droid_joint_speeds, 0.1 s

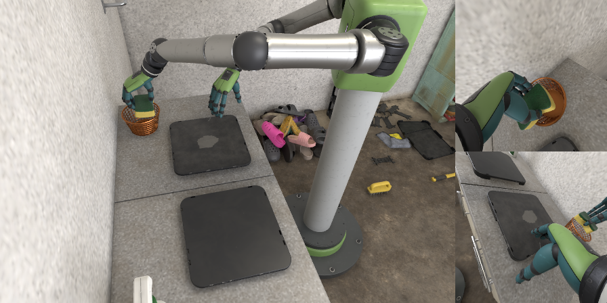R joints 56 16 -69 100 53 -66 16, 470 115 65, -7 7 -100, 50 87 2, 96, tips 15 -12 123, 21 106 124, 4 105 126, -13 107 122, -28 104 102. L joints 98 23 -119 58 -102 49 -120, 766 209 121, 0 0 -100, -97 -22 0, 40, tips 16 -14 125, 21 -70 126, 4 -69 126, -13 -65 122, -27 -64 110. Camera 316 1058 763, 12 -71 -70, -99 -16 -1

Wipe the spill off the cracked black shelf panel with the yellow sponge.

[-0.15, 0.06, 0.19, -0.16, -0.05, 0.13, 0.36, 0.00, 0.000, 0.000, 0.000, 0.000, 0.000, 0.000, 0.000, 0.000, 0.000, 0.000, 0.000, 0.000, 0.000, 0.000, 0.000, -0.24, -0.14, -0.04, -0.24, -0.13, -0.18, 0.16, 0.74, 0.000, 0.000, 0.000, 0.000, 0.000, 0.000, 0.000, 0.000, 0.000, 0.000, 0.000, 0.000, 0.000, 0.000, 0.000]
